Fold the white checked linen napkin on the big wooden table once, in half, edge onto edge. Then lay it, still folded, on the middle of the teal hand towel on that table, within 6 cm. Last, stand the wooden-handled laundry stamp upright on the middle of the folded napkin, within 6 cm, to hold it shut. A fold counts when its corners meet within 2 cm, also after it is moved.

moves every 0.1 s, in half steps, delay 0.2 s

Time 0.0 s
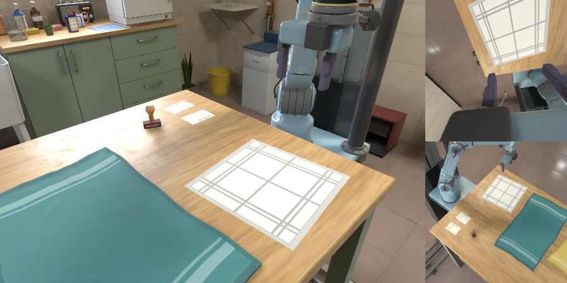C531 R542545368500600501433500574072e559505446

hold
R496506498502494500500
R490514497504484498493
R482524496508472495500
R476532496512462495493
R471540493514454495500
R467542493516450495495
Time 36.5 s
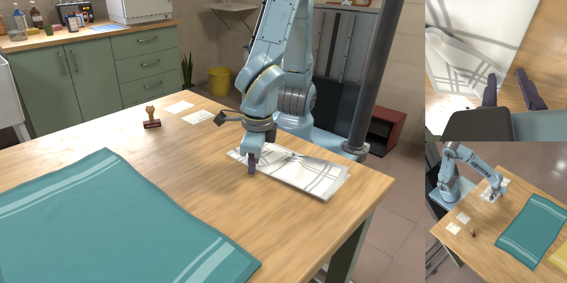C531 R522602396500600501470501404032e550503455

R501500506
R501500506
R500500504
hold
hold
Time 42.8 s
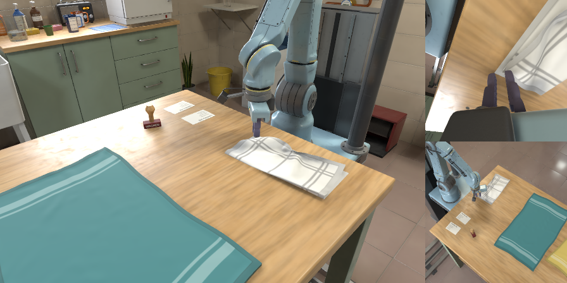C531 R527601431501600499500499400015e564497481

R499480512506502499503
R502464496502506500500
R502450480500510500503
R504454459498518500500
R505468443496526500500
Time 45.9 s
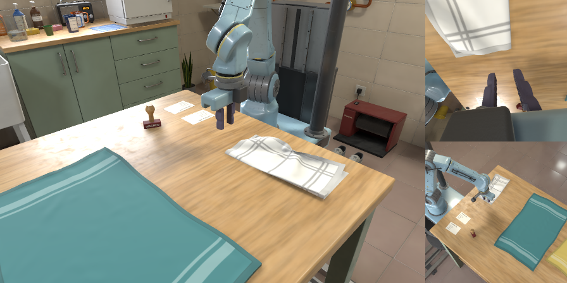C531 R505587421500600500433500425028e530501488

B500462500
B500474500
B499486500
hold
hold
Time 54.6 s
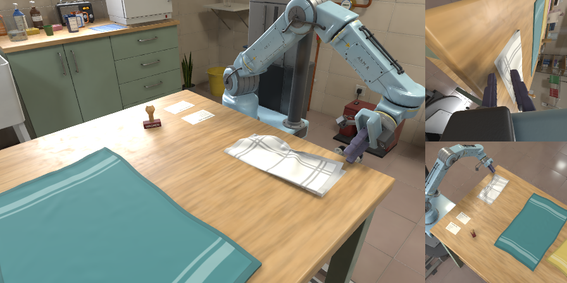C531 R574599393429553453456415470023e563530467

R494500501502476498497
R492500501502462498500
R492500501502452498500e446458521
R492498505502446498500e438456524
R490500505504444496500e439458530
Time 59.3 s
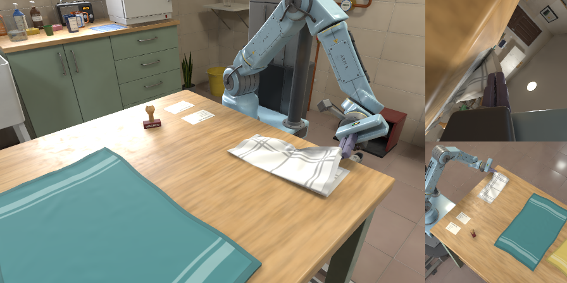C531 R568592387447519417559438448001e562523475

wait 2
R504506500500500484500
R506512499501500468500
R506512499502500462500
R510514501504500457500
R510514501504500455500
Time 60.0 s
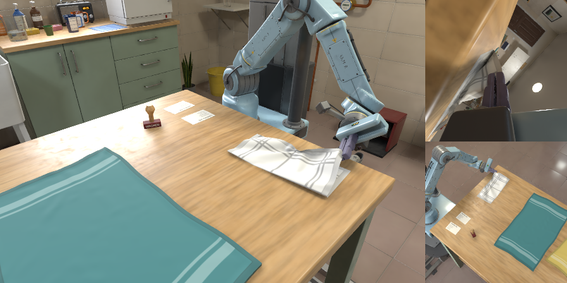C531 R568593387450525417551432448001e560523474

R510516501504500455500
R510516501502500458500
R508514501502500462510
R504508500502500478507
R502502500501500492500
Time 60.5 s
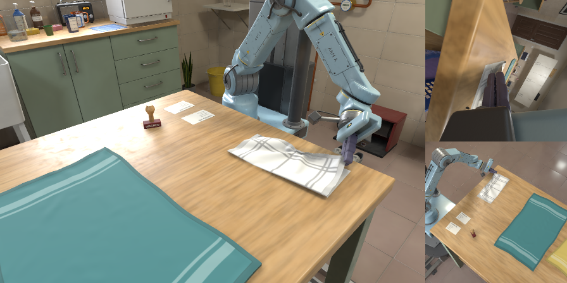C531 R571597388464545418520418446001e550519474

hold
R500500500500500500505
hold
hold
hold
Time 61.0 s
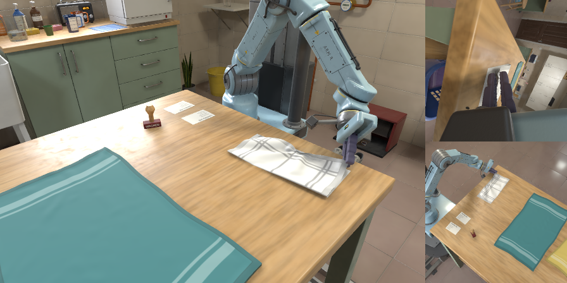C531 R571598388469549419512417445007e547519474

R500500502
R503500508
R505500514500500500503
R508498517
R508498519500500500504
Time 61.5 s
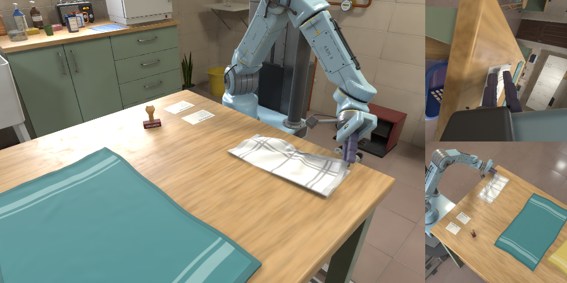C531 R572599389469549419512417445011e548519474

R506498520
R506500518
hold
hold
R500500500
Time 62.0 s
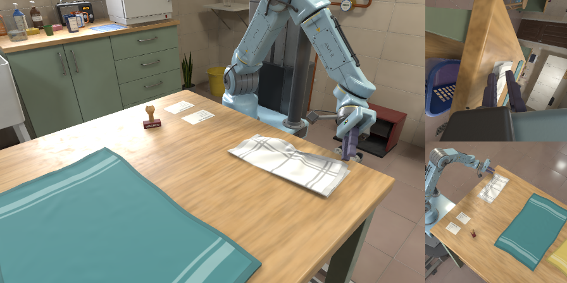C531 R574598394469549419512417445015e548517477

hold
R500500502500502498500
R495498509497508492500
R490494517493516485504
R483492530490526475500
R474490541489532471506
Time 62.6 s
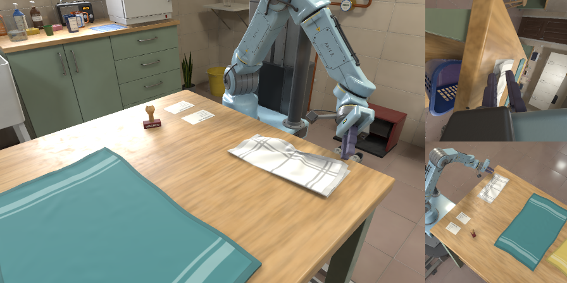C531 R573598395468549419506416446015e548517477

R451492555492542475500
R430496567494548482500
R421500574499548492500
R420502572504544498500
R435504554504532500500
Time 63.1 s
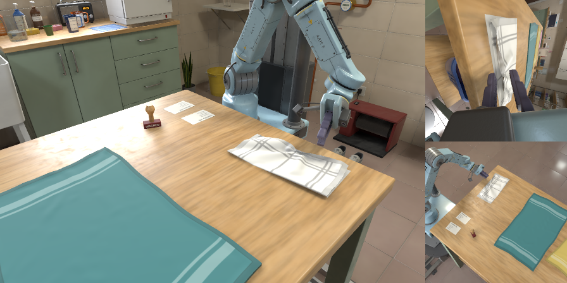C531 R560596410451551430470414459022e545512483

R451506535502520500503
R462510524502514500500
R467512517502508502500
R481508510502504502500
R492502503500502500500
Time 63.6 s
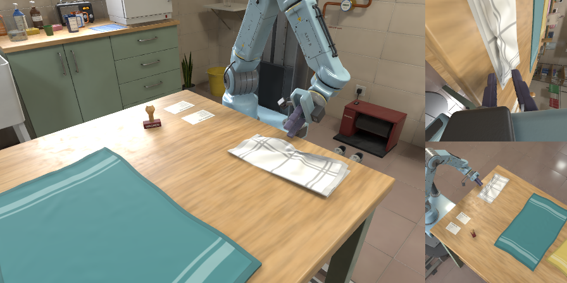C531 R545598421436553444460415465025e542509488

R500500500
hold
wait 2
R497504490
R494506480
R488506477
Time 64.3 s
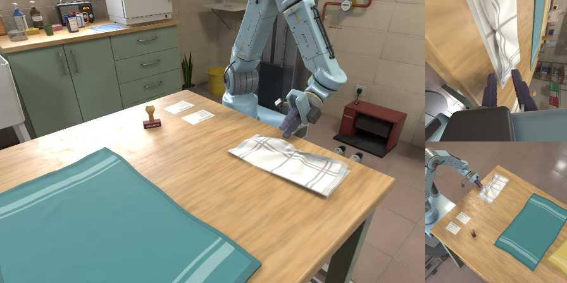C531 R543599422436553445460415466025e542509488

R486502479
R482500484
R479500490500500500496
R480500496
R480500502500500500495
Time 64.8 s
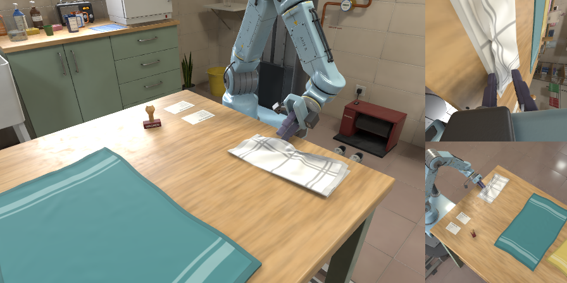C531 R540600417436553445460415466025e540510485

R480500506
R481500508
R483500510
R483500512500500500495
R483500512
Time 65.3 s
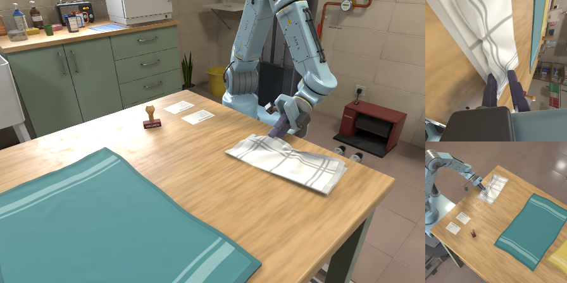C531 R535600417436553445460415465018e538509486

R483500514
R485500513
R487500513500500500497
R487500513
R487500513
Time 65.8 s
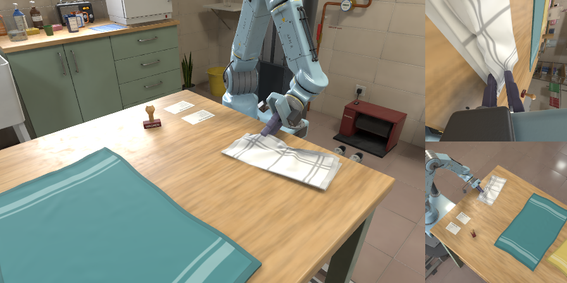C531 R530600421436553445460415466013e536508489

R487500513
R489498513
R493500509
hold
hold
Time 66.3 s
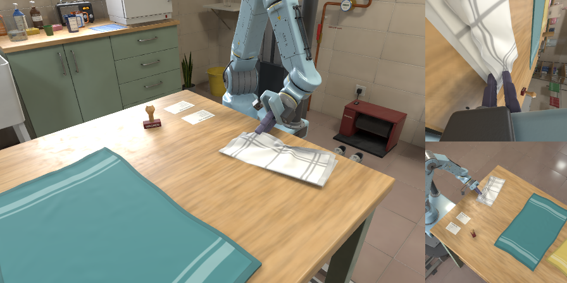C531 R527599424436553445460415466010e535506492

hold
hold
R500500500500500500489
hold
hold
hold
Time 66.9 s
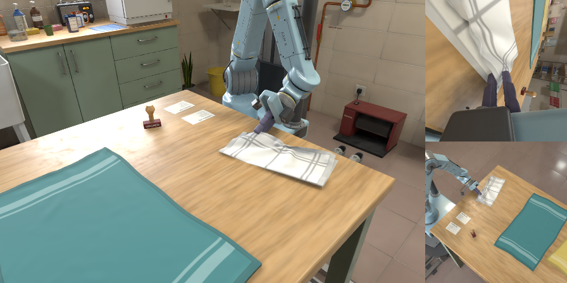C531 R526600425436553445460415466007e535506492

R498492500496500502500
R496478500493500509500
R494472503491498513500
R490476505491496511500
R492484505
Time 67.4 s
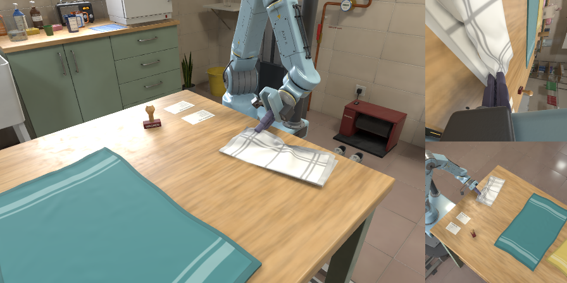C531 R526597425434548443463412468001e535506493

hold
hold
R500500500
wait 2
R502510504502500498500
R507520505505502493500
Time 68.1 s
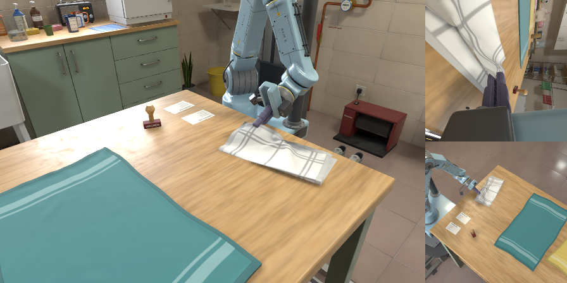C531 R525594426433544440467410471001e535505495

R507524505507502491500
R506520503507502491500
R502512504
hold
hold
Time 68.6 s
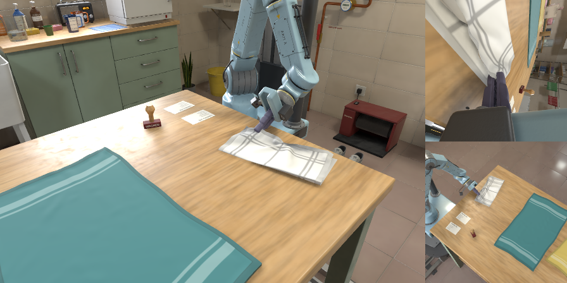C531 R526599427435551444461414467001e535505494

R500500500
R500500500500500500510
R500502500
R500502500502500498512
R502502500
R502502500502500498500
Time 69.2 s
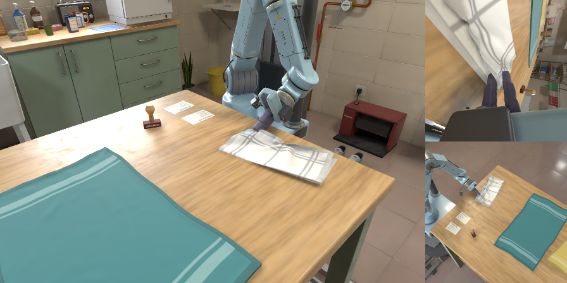C531 R526599427435551444461414466014e535505493

R506502503
R511500509
R515498515
R518498516
R511498513
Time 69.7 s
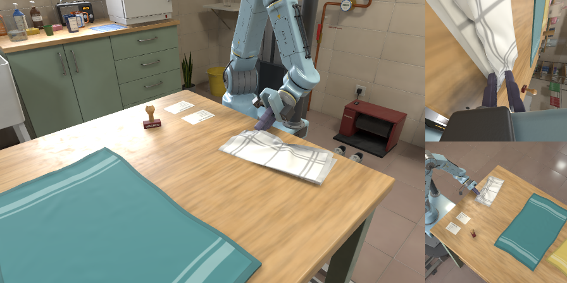C531 R528599428436553444460415465014e535505494

hold
hold
hold
R498482498509498493503
R494466499519494484506
R482460500522492478500
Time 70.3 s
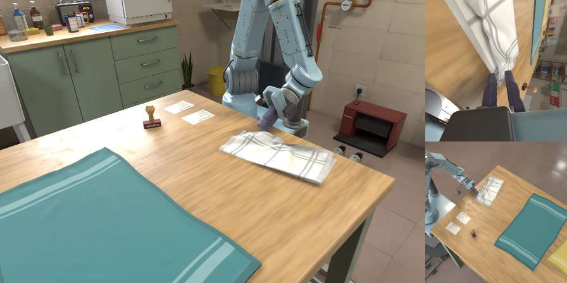C531 R530599430436553444460415465014e536505495

R476464496526492475500
R473474494528490475500
R473486494528490475504
R467492493528490473500
R463494491528490473500
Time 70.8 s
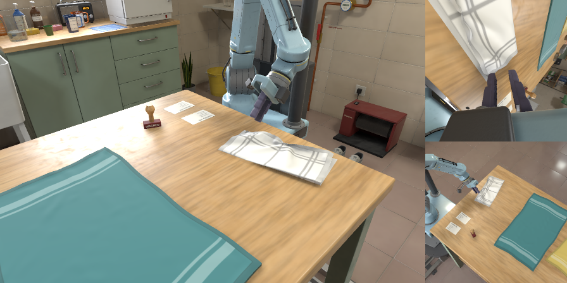C531 R525591430452576456448435445020e528500510

R459494492528492475500
R457494492528490475500
R455494492530490473503e457508472
R457492492531490471500
R457492494529488471500
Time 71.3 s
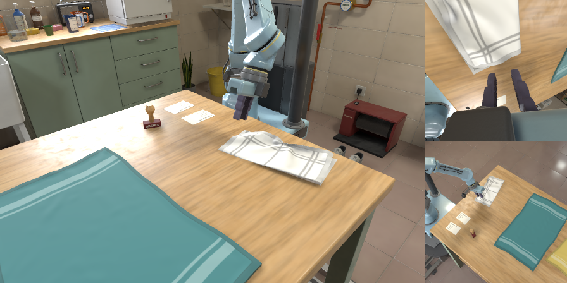C531 R515589428476594476441466427024e522500510

R467494495524490478500
R476496496517494486500
R486498497509496493500
R496500500504498498500
hold
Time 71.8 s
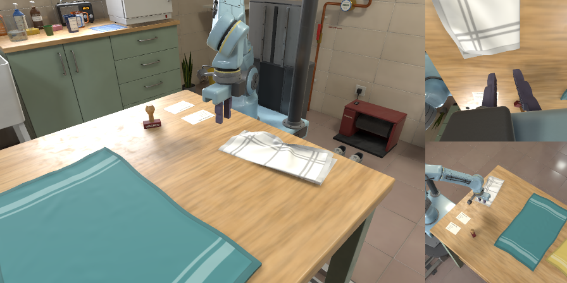C531 R505587426499600498443498418027e511503501

hold
hold
B500505500
B501516500
B501531500
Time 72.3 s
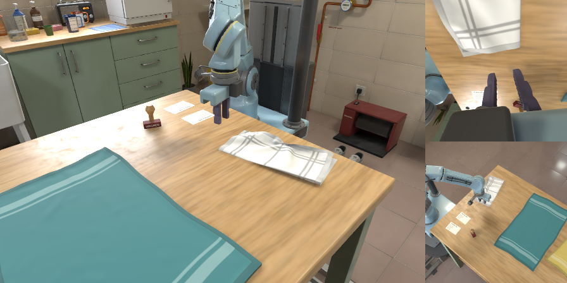C531 R505587426500600500444500417027e510503500

B500544500
B500552500
B500555500
B500552500
B501545500
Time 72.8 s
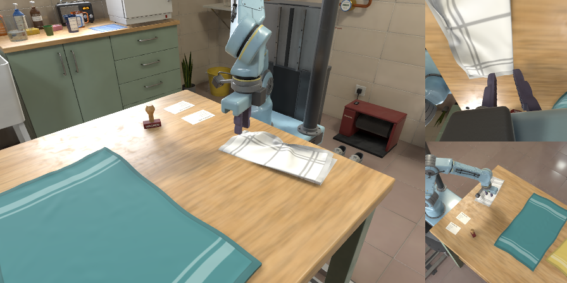C531 R519587410500600500444500417027e522503486

B501535500
B500520500
hold
hold
hold
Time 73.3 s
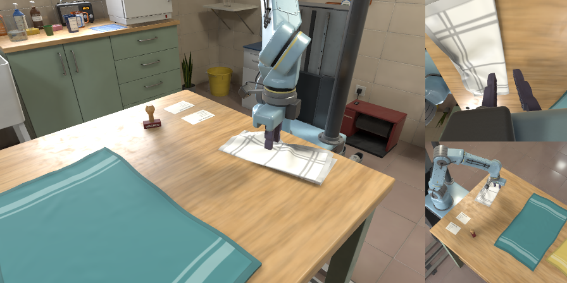C531 R532587396500600500444500417027e537504470

hold
hold
R498516504
R497532506
R495538507
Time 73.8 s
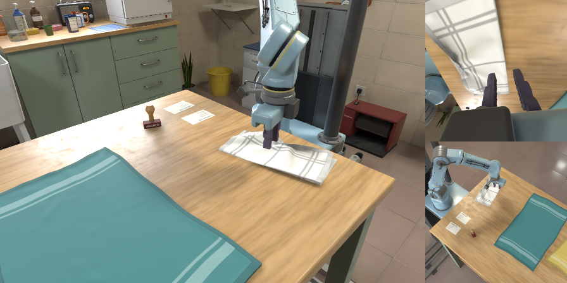C531 R531587396500600500444500417027e537503470

R495538507
R496534504
R498530502
R500526500
R500522502
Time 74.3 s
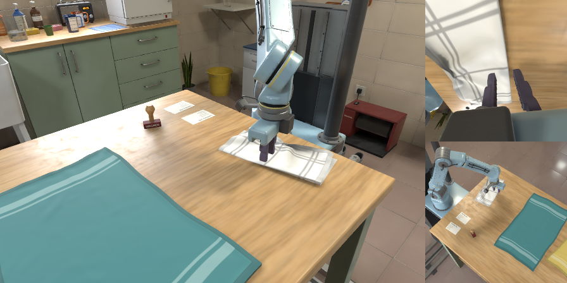C531 R530597398500600500444500417027e535505467

R500512502
R500504500
hold
hold
hold
hold
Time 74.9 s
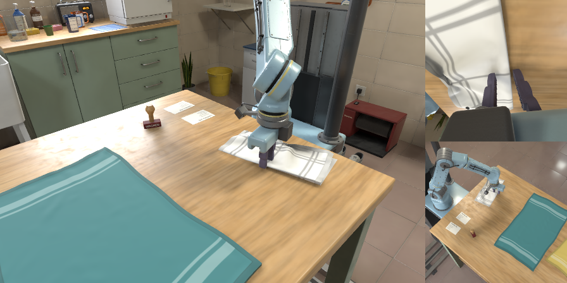C531 R530601398500600500444500417027e534506465

hold
R498500500
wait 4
R500504502
R500506502
R500506500
R500504500500500500495
R500504500
R500506500
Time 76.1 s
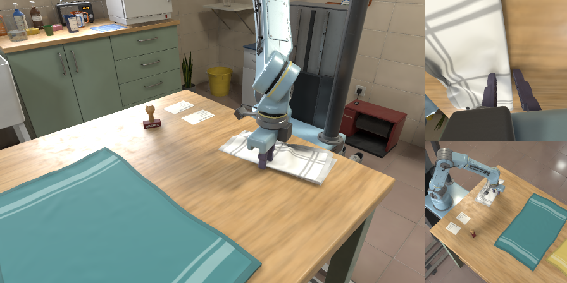C531 R530602398500600500444500417027e534506465

R500506500
R500506500500500500494
hold
hold
hold
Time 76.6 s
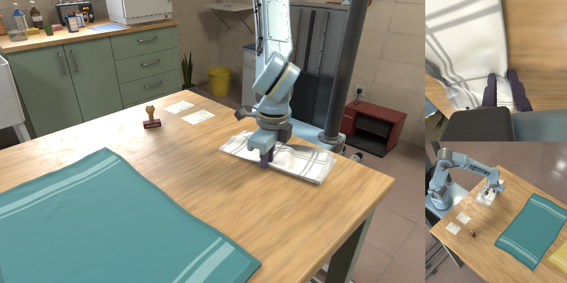C531 R530602398500600500444500417016e534506465

R500506500500500500495
hold
R500504500
hold
R500506500500500500496
hold
